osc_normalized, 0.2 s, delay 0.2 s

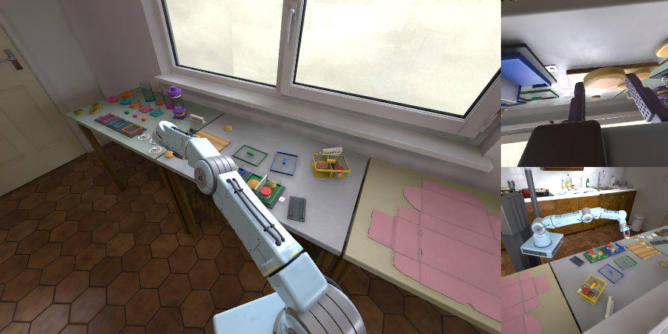R 805 201 873, 36 -30 -88, 64 77 0, 54. Base. Head -18 42. Camera 19 159 1462, 71 -23 -67, -31 -95 0

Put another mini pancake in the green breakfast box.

[-0.206, -0.197, 0.046, 0.003, -0.005, -0.371, -0.47, 0.000, 0.000, 0.000, 0.000, 0.000]
